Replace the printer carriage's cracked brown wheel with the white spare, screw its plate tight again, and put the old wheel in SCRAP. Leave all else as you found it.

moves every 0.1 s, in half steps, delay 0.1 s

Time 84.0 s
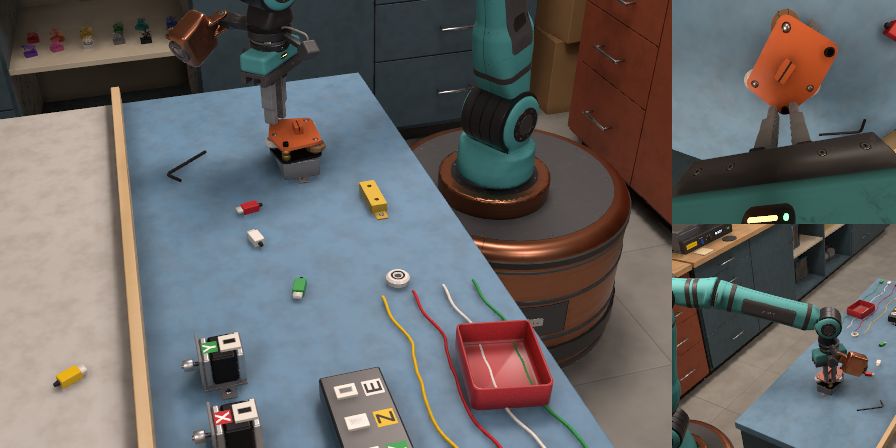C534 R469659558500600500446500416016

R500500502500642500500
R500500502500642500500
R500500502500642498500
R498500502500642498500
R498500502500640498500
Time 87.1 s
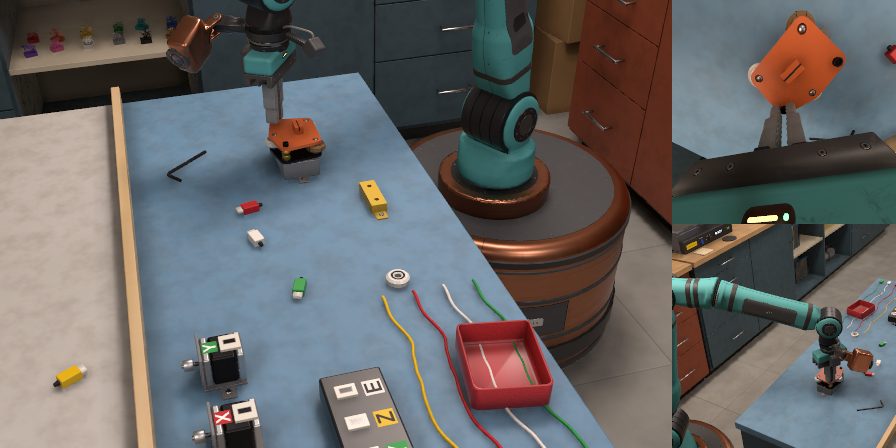C534 R468659558500600500481500402008

R500500504500358498500
R500500504500358498500
R500500504500358500500
R500500504500358500500
R501500506500360500500
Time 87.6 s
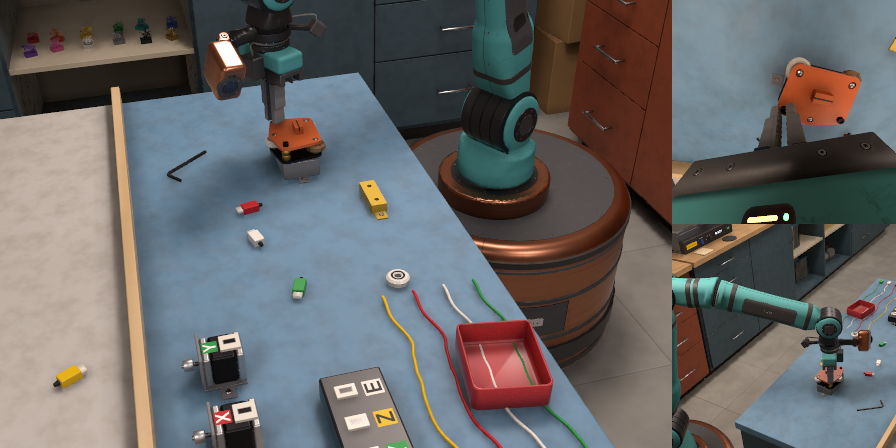C534 R469659557500600500573500432008

R501500506500360498500
R500500504500360498500
R500500504502358500500
R500500504502358500500
R499500504502358500500
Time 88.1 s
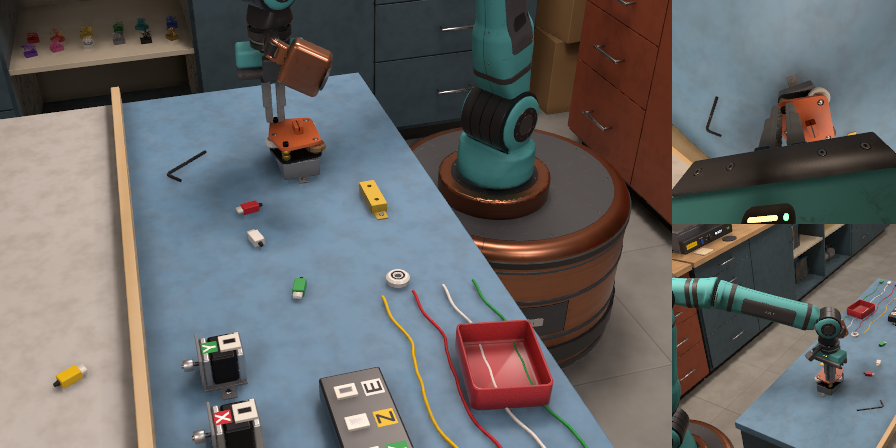C534 R469659557500600499597501525008

R499500504502358500500
R499500504502358500500
R499500504502358500500
R499500504502360500500
R499500504500360500500
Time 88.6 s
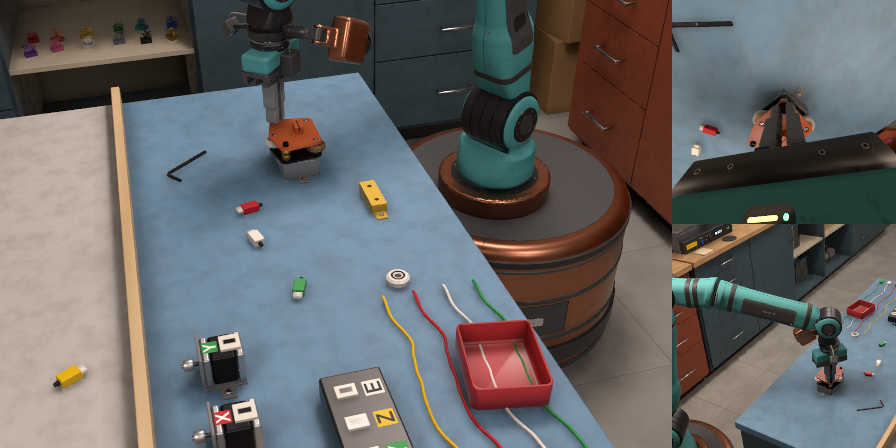C534 R469659558500600499530501595008

R499500504500360502500
R499500504500390502500
R499500504500434502500
hold
hold
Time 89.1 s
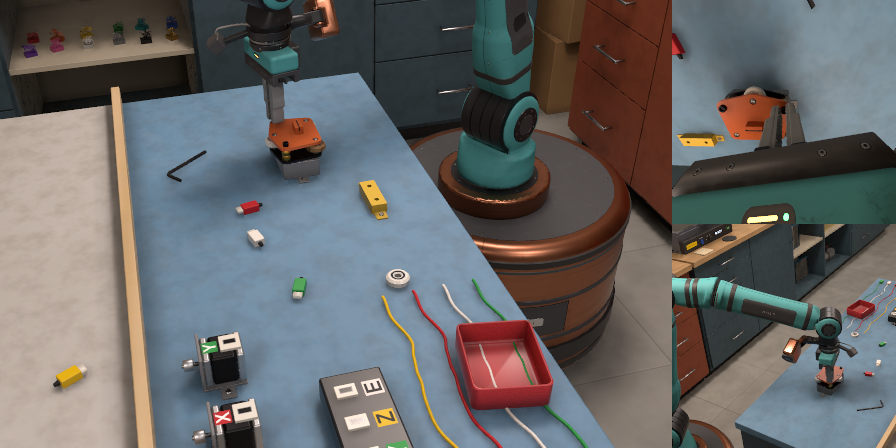C534 R469659558500600499448501585008

hold
hold
R499500504502544500510
R499500504502590500508
R498500502502626500500
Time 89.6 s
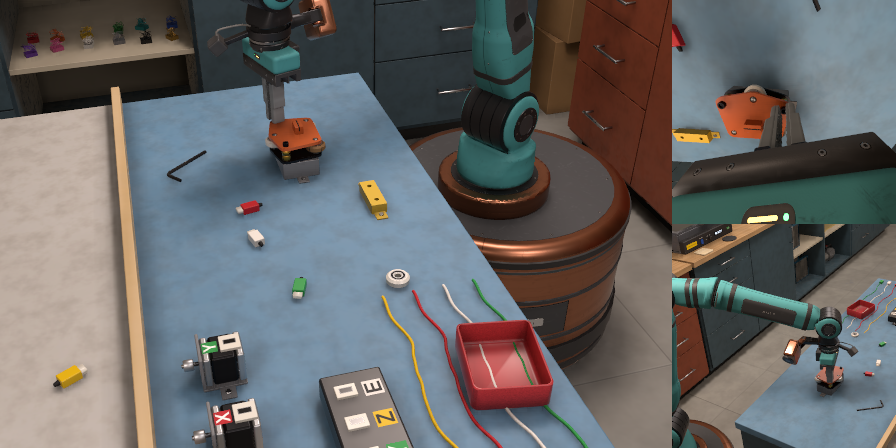C534 R469659558500600499448501586013

R500500502500638500500
R500500502500642500500
R500500502498642500500
R500500502498642500500
R500500502498642500500
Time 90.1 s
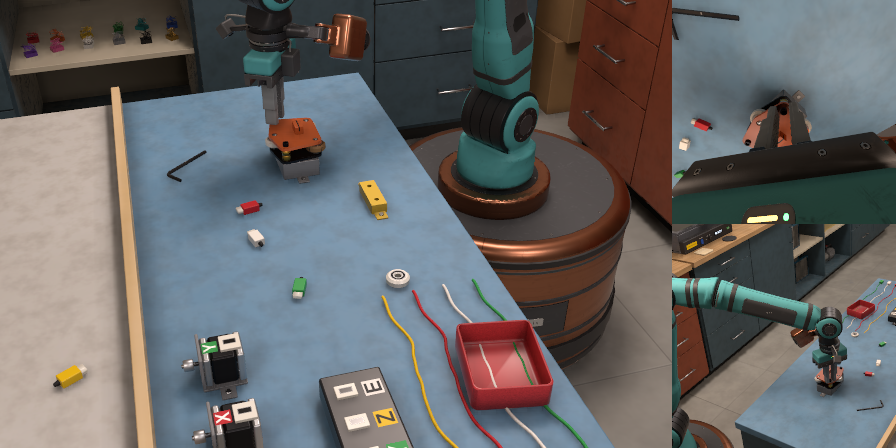C534 R469659558500600500539500592016

R500498504500642500500
R500498504500642500500
R500498504498642500500
R500500502498642500500
R498500502498640500500
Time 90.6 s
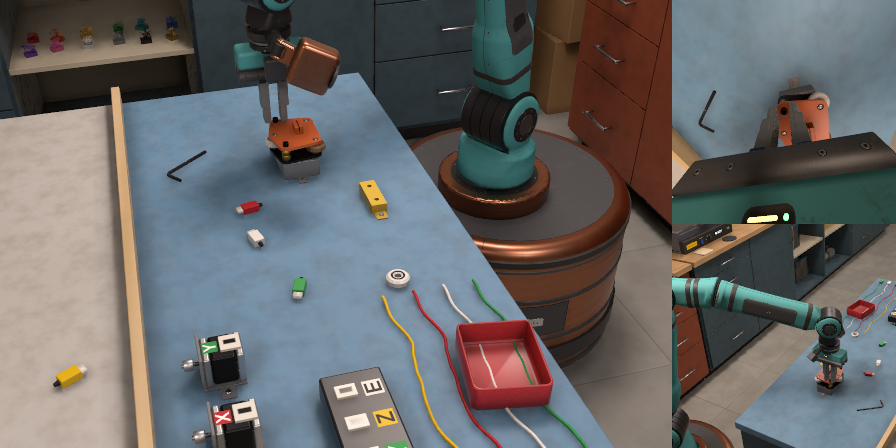C534 R469659558500600501599500516016

R498500502500640500500
R498500502500640500500
R500500502500642502500
R500500502500642502500
R500498504500642502500
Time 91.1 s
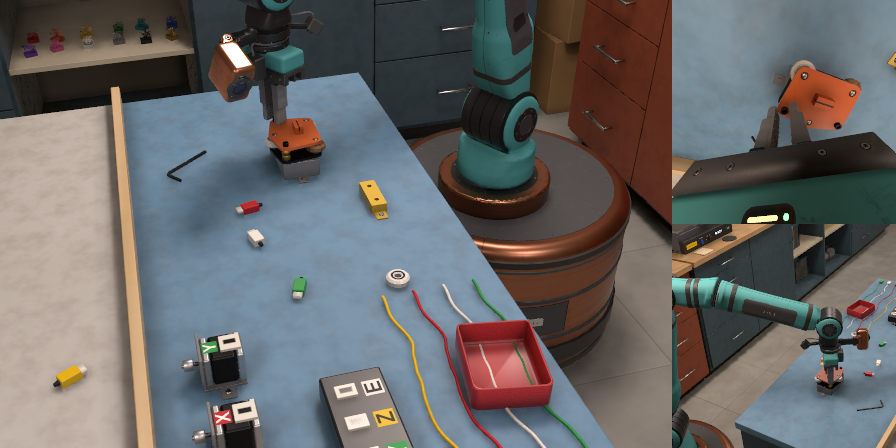C534 R469659558501600500567500426016

R500498504500642500500
R500498504500642500500
R500500502500642500500
R500500502500642500500
R500500502500642500500
